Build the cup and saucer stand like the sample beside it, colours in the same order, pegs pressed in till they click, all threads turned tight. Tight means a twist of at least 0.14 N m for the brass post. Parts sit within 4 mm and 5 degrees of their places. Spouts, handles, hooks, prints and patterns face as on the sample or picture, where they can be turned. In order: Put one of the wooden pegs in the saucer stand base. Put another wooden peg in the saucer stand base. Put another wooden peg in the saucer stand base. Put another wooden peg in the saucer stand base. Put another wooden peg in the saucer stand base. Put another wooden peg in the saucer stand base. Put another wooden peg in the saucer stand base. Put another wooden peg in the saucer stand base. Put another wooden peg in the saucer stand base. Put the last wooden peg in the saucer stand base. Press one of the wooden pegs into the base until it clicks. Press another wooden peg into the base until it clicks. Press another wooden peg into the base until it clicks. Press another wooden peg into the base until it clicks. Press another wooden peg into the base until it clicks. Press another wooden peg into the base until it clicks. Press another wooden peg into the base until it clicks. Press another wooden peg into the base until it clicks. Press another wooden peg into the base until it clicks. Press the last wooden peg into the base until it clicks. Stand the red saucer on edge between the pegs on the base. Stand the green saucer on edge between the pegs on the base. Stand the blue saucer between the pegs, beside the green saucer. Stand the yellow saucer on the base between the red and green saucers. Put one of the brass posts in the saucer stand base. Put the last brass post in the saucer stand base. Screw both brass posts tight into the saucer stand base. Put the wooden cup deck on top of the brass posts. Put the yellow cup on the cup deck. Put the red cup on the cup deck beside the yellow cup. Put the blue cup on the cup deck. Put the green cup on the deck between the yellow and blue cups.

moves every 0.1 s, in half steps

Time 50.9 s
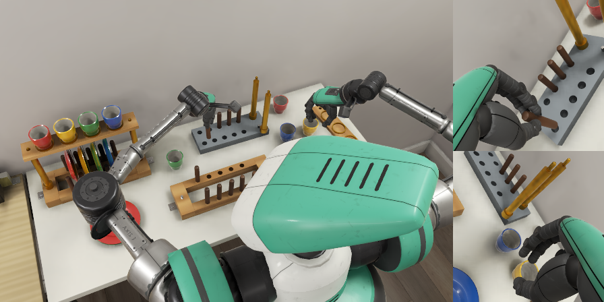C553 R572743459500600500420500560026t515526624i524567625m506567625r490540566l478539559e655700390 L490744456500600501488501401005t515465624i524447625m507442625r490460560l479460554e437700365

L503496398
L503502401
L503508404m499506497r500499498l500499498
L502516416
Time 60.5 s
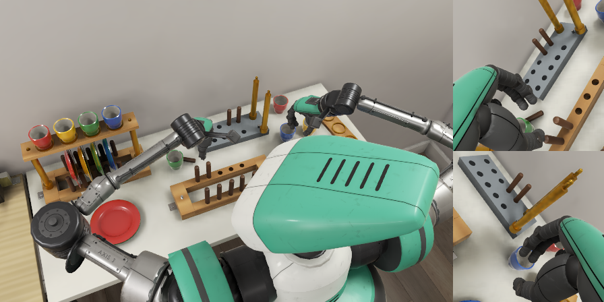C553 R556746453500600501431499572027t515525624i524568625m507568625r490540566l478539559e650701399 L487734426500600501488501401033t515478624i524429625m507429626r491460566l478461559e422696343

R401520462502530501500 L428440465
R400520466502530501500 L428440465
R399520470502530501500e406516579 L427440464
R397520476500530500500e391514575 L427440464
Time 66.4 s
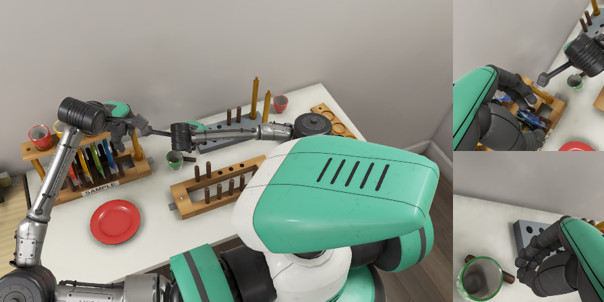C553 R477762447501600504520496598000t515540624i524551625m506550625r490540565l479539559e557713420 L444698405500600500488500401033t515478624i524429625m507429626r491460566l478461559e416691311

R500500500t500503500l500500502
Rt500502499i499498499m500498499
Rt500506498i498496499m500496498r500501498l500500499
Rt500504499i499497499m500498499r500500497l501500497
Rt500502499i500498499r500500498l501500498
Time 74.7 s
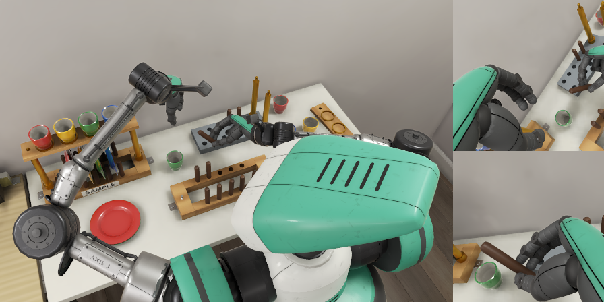C553 R496747443420558484480500598009t515532625i524556625m506556625r490543556l478542551e624724416 L474696424500600500494500400033t515478624i524429625m507429626r491460566l478461559e423682339

R531500486494504538500 L584544535500494500500
R528500486494506538500 L584544535500494500500e535490560
R527502485494508538500 L583548533
R528500486495510536500 L580550531502496501500
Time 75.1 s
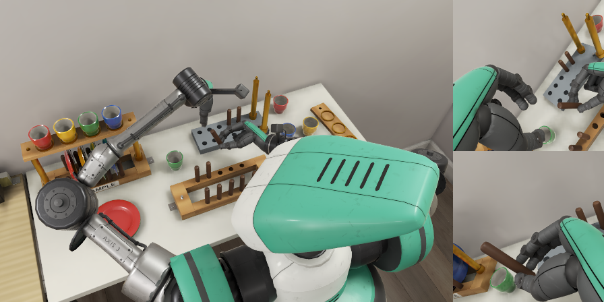C553 R502746441407533485484500599009t515532625i524556625m506556625r490543556l478542551e633732406 L491706432500600500498500400033t515478624i524429625m507429626r491460566l478461559e430681352

R527500485495512536500 L574554529500496500500
R525500484496512538500 L563556526500496500500
R523502483496512538500e491602387 L544554519
R523502487497514533500t502514496m500496498e475602375 L525546510
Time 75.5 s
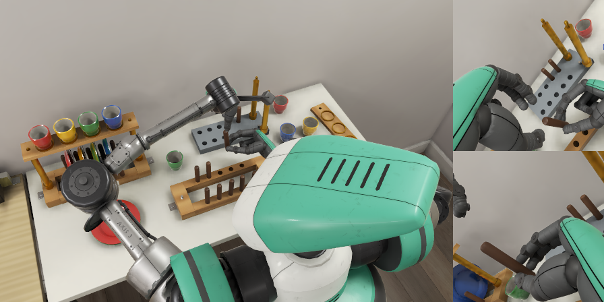C553 R507745437401508492492500600009t515532625i524556625m506556625r490543556l478542551e636748389 L505717437499600499500499400033t515478624i524429625m507429626r491460566l478461559e437683362

R516502495500510520500e477566412 L510528503
Re488526463 L503508500
hold
R499500502499502502500
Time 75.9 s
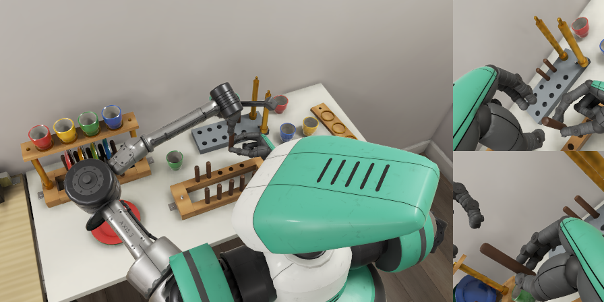C553 R510745437400499496496499600009t514532625i524556625m506556625r490543556l478542551e633756377 L506721438500600500500500400033t515478624i524429625m507429626r491460566l478461559e438685363

R500500500
hold
hold
L501502498
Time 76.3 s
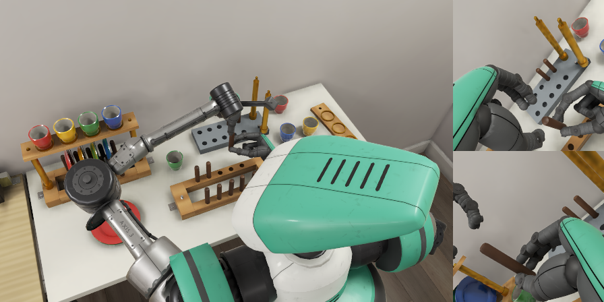C553 R510745437400499497497500600009t514532625i524556625m506556625r490543556l478542551e633756377 L506721438500600500500500400033t515478624i524429625m507429626r491460566l478461559e438685363

L504514495502500501500
L507526490505500504500
L506532492e497504498
Re504496505 L502532497
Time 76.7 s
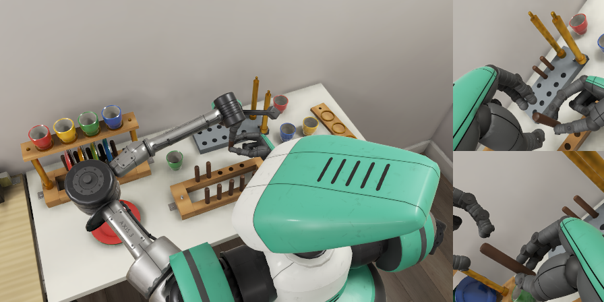C553 R509745437400499497497500600009t514532625i524556625m506556625r490543556l478542551e633756377 L507726437498600502500502400033t515478624i524429625m507429626r491460566l478461559e438686363

L501530498
L498528499
L499512502
Rt504513496
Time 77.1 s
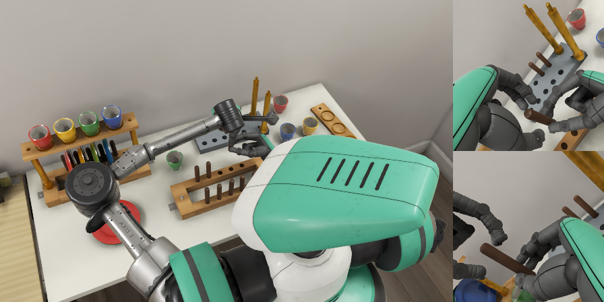C553 R509745437400499497497500600009t514532625i524556625m506556625r490543556l478542551e633756377 L507731437498600502500502400033t515478624i524429625m507429626r491460566l478461559e437688363

hold
hold
Lt500497500i500501500m500503499
Lt500495500i500504500m500506499
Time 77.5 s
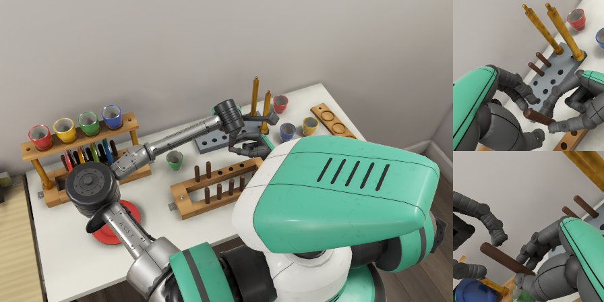C553 R509745437400499497497500600009t515532625i524556625m506556625r490543556l478542551e633756377 L507731437498600502500502400031t515476624i524430625m506430625r491460566l478461559e437688363

Lm500505500
Lt500496500i500504500m500504500
Lt500496500i500504500m500504500
Lm500505500
